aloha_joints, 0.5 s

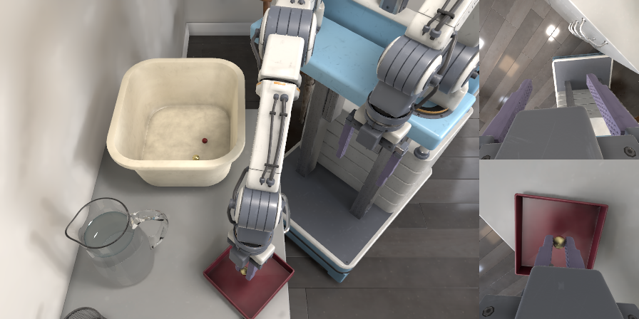R joints -34 68 54 -4 53 33, 791 138 60, 10 0 -99, 5 -100 1, 17. L joints 2 -2 137 0 44 -2, 535 193 236, 0 0 -100, 0 -100 0, 80. Torso joints 773. Camera 977 311 822, -40 -41 -82, -71 71 0
[0.030, -0.031, 2.397, 0.000, 0.775, -0.029, 1.00, -0.588, 1.181, 0.946, -0.074, 0.931, 0.581, 0.21, 0.773]

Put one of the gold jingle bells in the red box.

[0.030, -0.031, 2.396, 0.000, 0.776, -0.029, 1.00, -0.586, 1.205, 0.954, -0.074, 0.890, 0.581, 0.00, 0.773]
